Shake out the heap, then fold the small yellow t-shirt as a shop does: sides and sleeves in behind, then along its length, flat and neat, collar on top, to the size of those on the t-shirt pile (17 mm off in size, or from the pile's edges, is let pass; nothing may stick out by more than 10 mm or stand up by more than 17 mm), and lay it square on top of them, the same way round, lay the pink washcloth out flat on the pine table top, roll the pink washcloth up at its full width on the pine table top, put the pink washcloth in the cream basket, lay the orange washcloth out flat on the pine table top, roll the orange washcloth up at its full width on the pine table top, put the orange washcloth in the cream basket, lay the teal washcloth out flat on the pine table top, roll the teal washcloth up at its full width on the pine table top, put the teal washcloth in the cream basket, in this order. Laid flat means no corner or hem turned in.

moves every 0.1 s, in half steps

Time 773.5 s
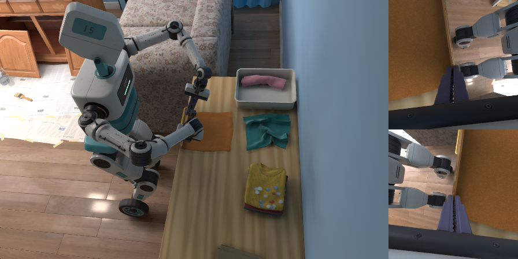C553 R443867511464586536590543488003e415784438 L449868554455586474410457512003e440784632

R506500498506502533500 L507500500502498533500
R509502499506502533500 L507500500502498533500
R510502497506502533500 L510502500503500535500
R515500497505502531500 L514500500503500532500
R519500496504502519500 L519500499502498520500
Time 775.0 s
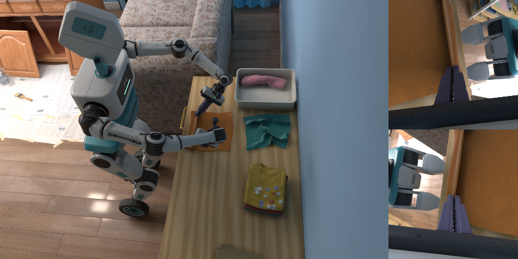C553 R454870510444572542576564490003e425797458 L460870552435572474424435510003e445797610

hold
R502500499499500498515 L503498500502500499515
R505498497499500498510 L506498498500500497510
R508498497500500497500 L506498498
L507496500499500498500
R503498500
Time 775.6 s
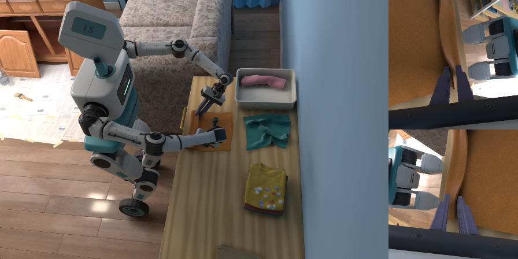C553 R455869509446573542577563490015e425797458 L461869552436573474423436510013e445797610

hold
hold
hold
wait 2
R507498500499500496500 L508498497499500496500
R516496498499500491500 L515496497499502491500
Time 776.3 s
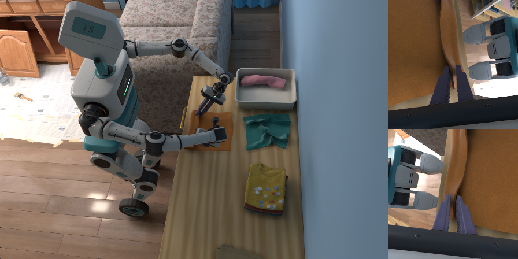C553 R457869509447574541578561490013e425796457 L463869552438574474422438510013e445796610

R519496499497502490500 L518496497499502488500
R516498498499500491500 L518496497500500490500
R510498497499500496500 L512498499
L504500499499500498500
hold
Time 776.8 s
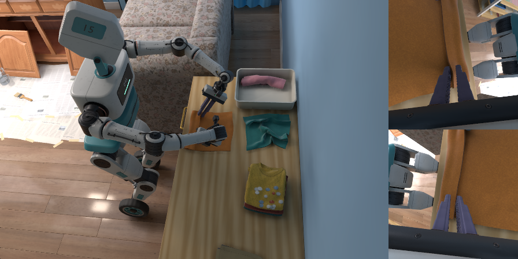C553 R460868509451577541581557489013e425794457 L465868552442577474419443511013e445794610

hold
hold
R500494500498500494523 L500494500501500494523
R498488501495498486500 L497488500501500487500
R494480502493498480500 L494480502502502479500
R493476500491498474500 L492478503500502473500
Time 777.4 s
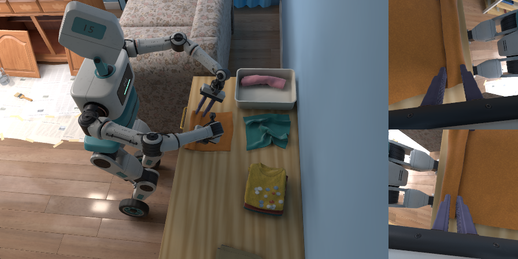C553 R459866509458582538586549488023e423789451 L465866552449582475414451511036e445789616

R490480500491498470500e474442453 L491482501500502468500e486442556
R490490503491498467500e473444458 L488488501500502466500
R490498503492498464500 L488496501502500464500
R488500501492498464500 L487500502502500464500
R487500502493500466500 L487502502499500464500
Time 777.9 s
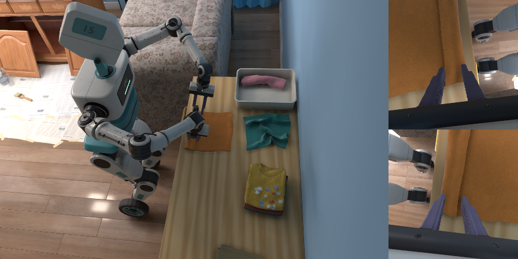C553 R456864509487595529597518486036e415775440 L462863552479595476402481512036e440776630

R485502503491500467500 L487502502499500464500
R484502502490500465500 L484502502499500464500
R484500502492500464500 L484500502499500464500
R482500503493500466500 L482500503500500466500
R481500501491500467500 L482500503500500466500
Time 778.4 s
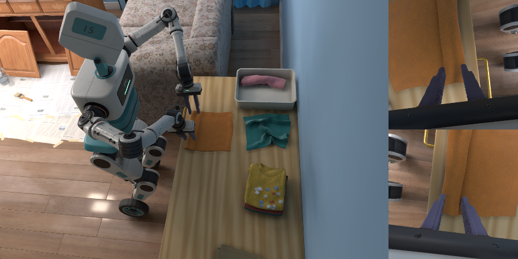C553 R452864510519596521598484486036e409765436 L458864553513596474402516512036e435766636

R481500501492500469500e496494498 L482500503501500467500e497494502
R484500502492500471500e501518492 L484500502501500470500e502516506
R488500501494500477500 L490500503500500476500e503520505
R494498502496500483500 L494498502498500484500
R497498502499500491500 L497498500500500493500
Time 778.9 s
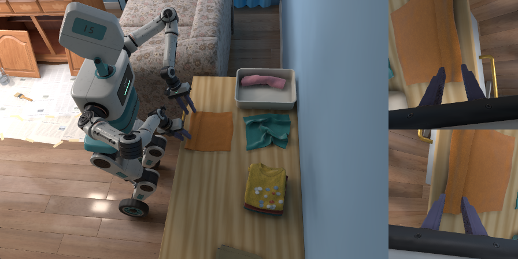C553 R448863511541590515591460488036e409767435 L454863553536590474409540512036e435768637

R498500501 L499500498500500497500
hold
hold
hold
R502500499
R502502499500500503500 L501502502501500504500
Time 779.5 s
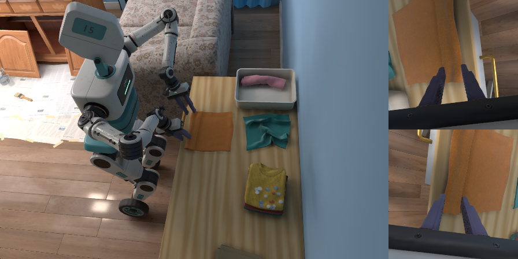C553 R448863511542589515590459488036e409767435 L454863553537589474410541512036e435768637

R502504499500500507500 L503504500501500509500
R504506499502500513500 L506506501502500513500
R506508498502500520500 L504508499503500518500
R504512499503500525500 L504512499503500525500
R503516500505500528500 L504516499504500529500
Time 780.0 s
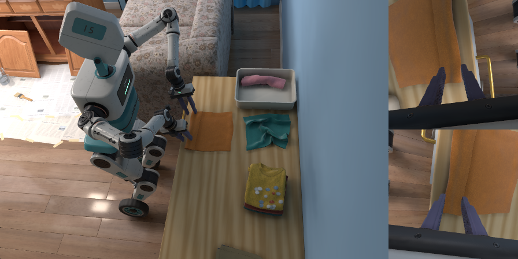C553 R449865510531594516595471488036e409766436 L454865553526594476405529513036e436767636

R500518500504500527500 L503518500504500527500
R500518500502500520500 L499520498502500520500
R500520500502500513500 L497520500500500514500
R500522500e507508507 L500520500e505508494
R500520500 L500518500
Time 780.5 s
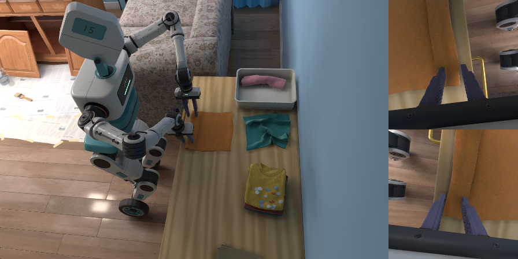C553 R449871510513597520599490487036e412770437 L455871553507597478401510513036e438771633

R500514500 L501514502
R500510500 L501512502
hold
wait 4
R502500499
hold
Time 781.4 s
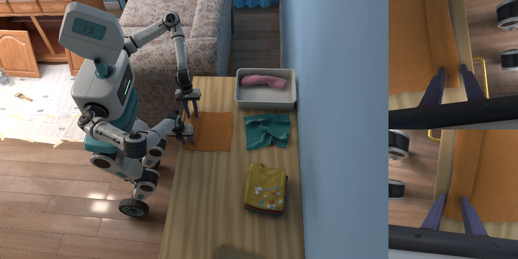C553 R449873510513597520599489487036e412770438 L455873553507597478401510513036e438771633

hold
hold
R498500501498500501490 L497500500500500500488
R496500501498500501490 L496500501
R494500502500500500490 L496500501
R494500502 L496500501
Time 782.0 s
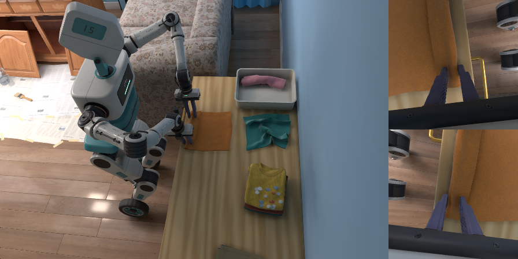C553 R448873510513597519599489487026e413770438 L454873553507597478401510513024e438771633

R497500502501502502497
R498502501
R500502500500500500500
hold
hold
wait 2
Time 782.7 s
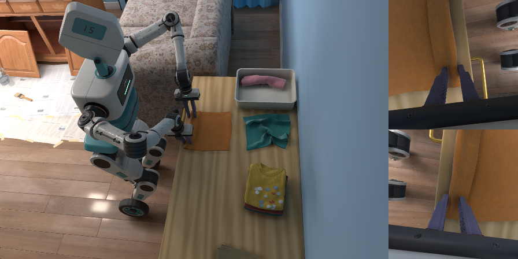C553 R448873511513597519599490486023e413770438 L454873553507597478401510513024e438771633

R497500500500500500490 L497500500500500500490
R496500501 L494500499500500500490
R496500501500498500497 L494500499500500500490
R494500499 L496502501500500500496
hold
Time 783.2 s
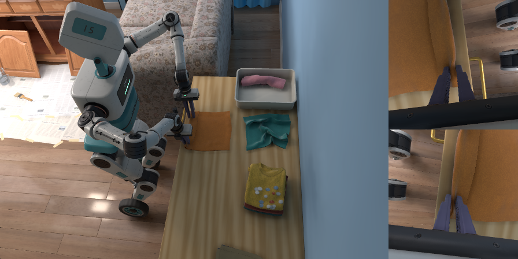C553 R447873511513597519599490487011e412770438 L453873553508597478401511513015e438771633

R498500501
hold
hold
R500500500500500500504
hold
hold
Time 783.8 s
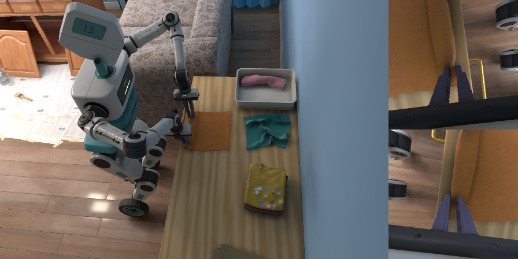C553 R447873511513597519599490487015e412770438 L453873553508597478401511513014e438771633

R500502500500502500496 L500500500500500500496
hold
hold
L498500501501500502500
L498500501501500502505
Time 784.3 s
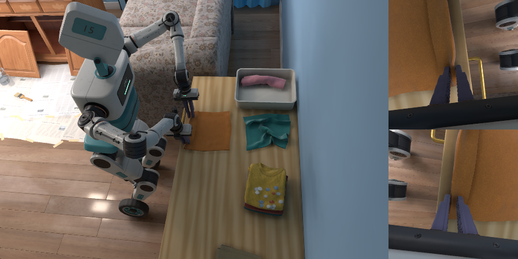C553 R447873511513597519599489486015e412770438 L453873553507597478401510513012e438771633

R500500500
hold
R500500500500500500497
hold
R500500500500500500497
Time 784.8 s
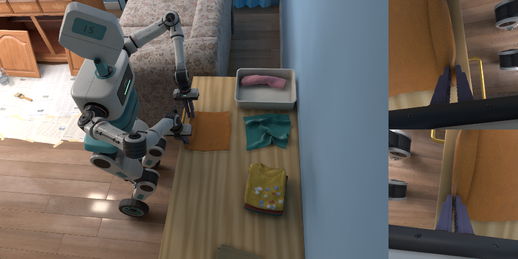C553 R447873511513597519599489486004e412770438 L453873553507597478401510513012e438771633

hold
hold
R497498500501500504500 L497498500501500504500
R497492500503500510500 L493494500500500510500
R496488501504500519505 L493490500500500517500
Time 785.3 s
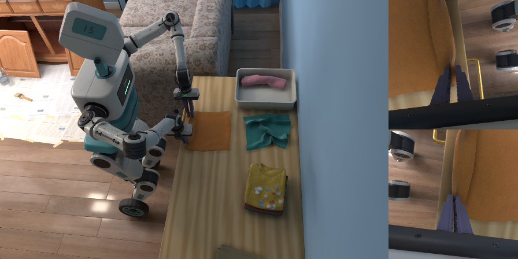C553 R446872511508598520599495486004e412770437 L452872553502598478401505513012e438771633

R493484500505500524500 L494484502500500524500
R497482500507500527500 L498482501501500529500
R502482499508500529500 L503480500499498530505
R506484498509500530500 L506482501498498531500
R508486497509500530500 L508486501498500531500
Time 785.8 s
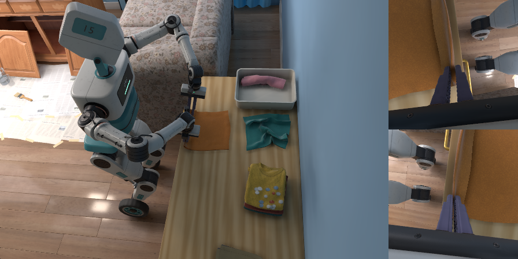C553 R447867510482594528597522487004e413775437 L452867554475594478403478512012e439776633

R509492499509502530500 L509492499499500533500
R509496499508502531500 L510496497500498532500
R510498497508502531500 L512500499499498530500
R513498498509502530500 L512500499499498530500
R512500499508502529500 L512500499499498530500
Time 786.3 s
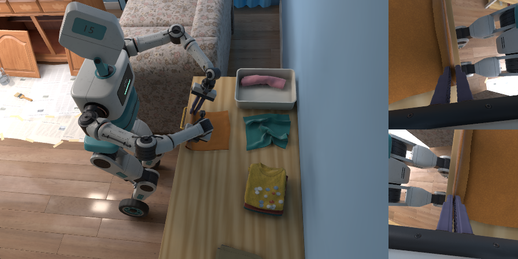C553 R449866510456582536586551489004e419785444 L455866553448582477414450511012e443785624

R510500497507502524500 L512500499499498526500
R509502499506502518500 L507500500500498520500
R506502498504502512500 L504500499501498512500
R502500499500502507500 L503500500502498506500
hold
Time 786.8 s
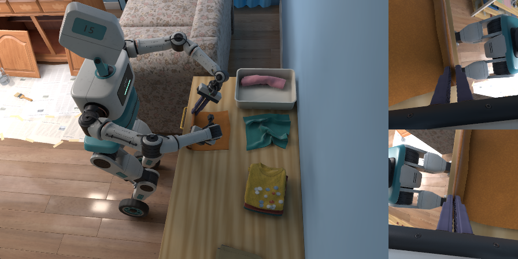C553 R451866510446574540578562489004e423792451 L457866553438574475422438510012e445792617

L501500502500500500500
hold
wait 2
R502496499501498502500 L502498499501500502500
R504492499502498506500 L503492500501500504500
R507490500501500509500 L507490500500500507500
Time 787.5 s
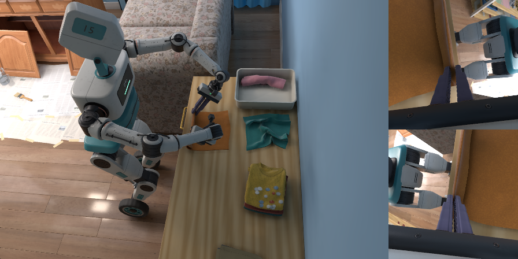C553 R452865509445573540577563490004e423792453 L457865553437574475423437510012e445792615

R509490499501500509500 L509490499501500509500
R510492497 L510492497
R513496498500500503500 L513494498501502504500
R512498499500500503500 L512498499
R509500499 L509500499
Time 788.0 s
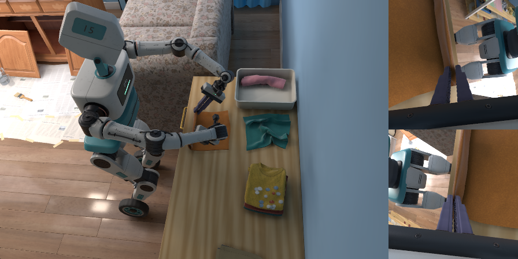C553 R455863509442570541574567490004e426794459 L460863553433570476427433510012e445794608

L506500501
hold
hold
hold
R504500499 L504500499
R509500499 L510502500502498499500
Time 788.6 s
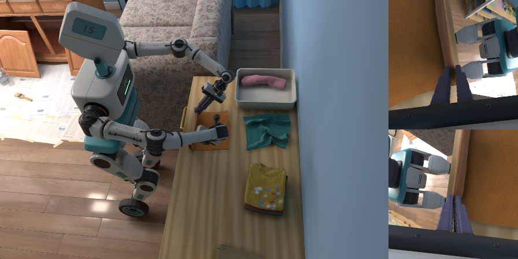C553 R455863509442570541574567490004e426795460 L461863553433570476426433510012e446795607

R513502498499500498500 L514504500502500496500
R518504497497498495500 L516504498
R520506498495498493500 L520506498501502494500
R522510497496498491500 L523510498502502489500
R525512497495496486500 L525512497501504484500
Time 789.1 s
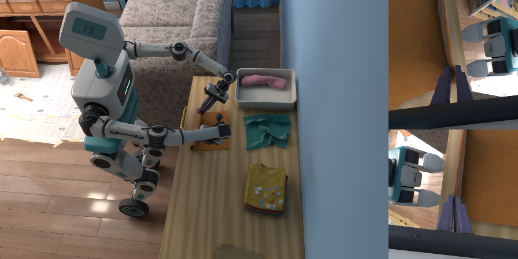C553 R460864508444574538577563490004e427795465 L466865552436574478423437510012e446795603

R527514496493496483500 L524514495502504482500
R523518498492498479500 L522520497503502476500
R520522498491498474500e493466466 L520522498502502472500e502464530
R516518498491498470500 L518518497502502469500e501460539
R512514499492498469500 L513514498501502467500
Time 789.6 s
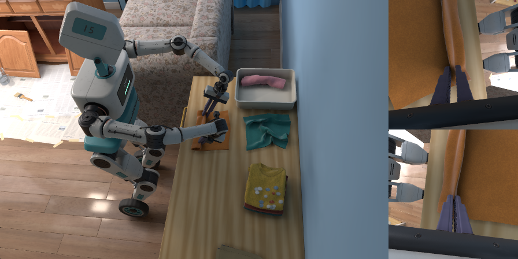C553 R466869508461587530589544488004e426789460 L472870551455587481411456511012e446789608

R507510500492498469500 L506508498500502468500
R504506499492500469500 L503504500498500470500
R503502500495500469500 L503504500498500470500
R500502500496500473500 L502502499499500474500
R500502500496500481500 L500502500499500481500
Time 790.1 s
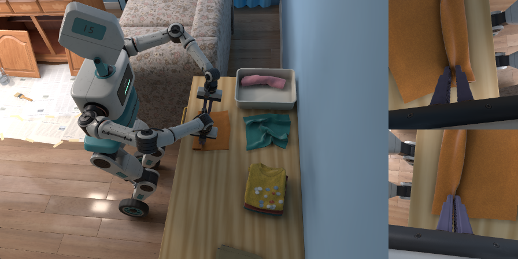C553 R467871508487596524598517487004e421779448 L473871551481596480402483512012e444779620

R502500499498500487500 L500502500498500487500
R500502500
L502500499500500497500
hold
L500502500
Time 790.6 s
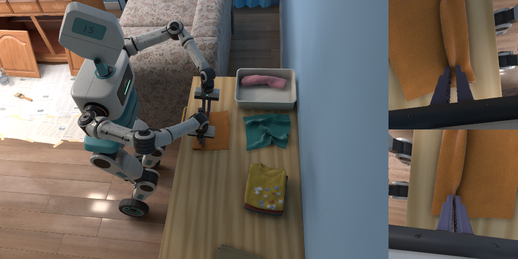C553 R467871508493597523598511486004e419777446 L473871551487597480401490512012e443777622

R503500500500500497517 L500502500500500500516
R506500501 L504502499498500497500
R509500499501498494500 L509500499498502494500
R510500500500498493500 L509498499498502494500
R510498500499500491500 L509500499498500494500
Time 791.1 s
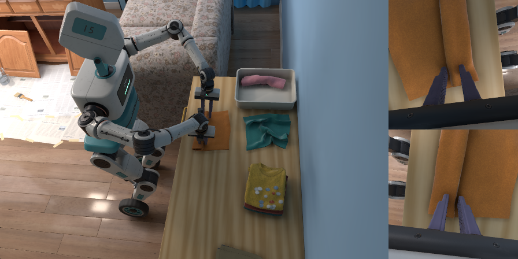C553 R469871508496597524599507487021e419777446 L474871551490597479401493513028e442777623

R506498501 L506500498
hold
hold
L500500500
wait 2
R500488500500500493500 L500486500500500493500
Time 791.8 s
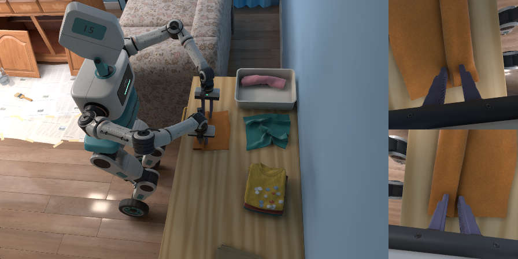C553 R470871508498597523599505487021e419776446 L475871550492597478401495513028e442777624

R500476500497500485500 L502474499498500484500
R499470498497500482500 L502468499498500480500
R499472498498500484500 L501472502497500482500e488464514
R500484500499500491500 L501484502499500491500
hold
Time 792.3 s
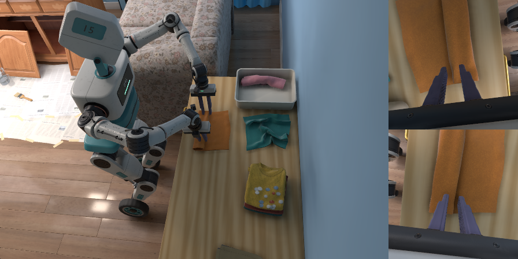C553 R469864508511597521599491487021e415769442 L475864550506597476401509513028e440769628

hold
hold
R496498501499500496519 L496500501501500494512
R491498501497500490500 L491498501499500488500
R486498500498500484500 L486496500498500484500
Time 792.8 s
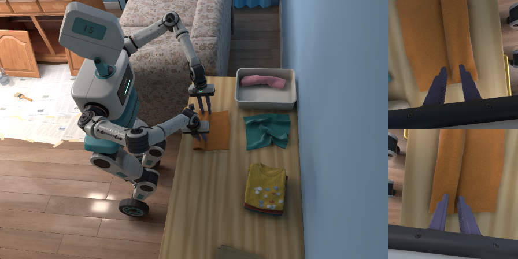C553 R469864508515597520598488487021e414767442 L475864551509597476402513513028e439767628

R481496501498500480500 L481496501498500480500e488486518
R475496503497500475500e482488481 L477496502497500475500e487496527
R475494506496500473500e483504476 L474496501496500473500e489502530
R476494507497500475500e488514477 L474494501497502475500e493514525
R479494505497500478500 L478494501499500478500e497516517
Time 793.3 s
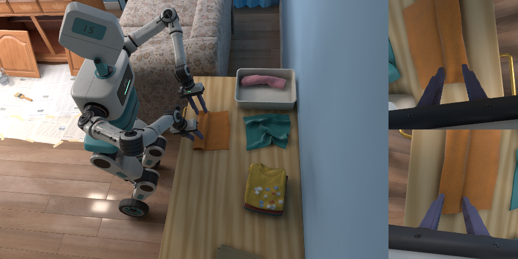C553 R462863509536592518593465488040e410766437 L468863551531591473407535513040e436767635

R485496503497500482500 L486496500497500482500e497510510
R490496503499500488500 L488498501498500487500
R494498502501500494500 L493498500
hold
hold
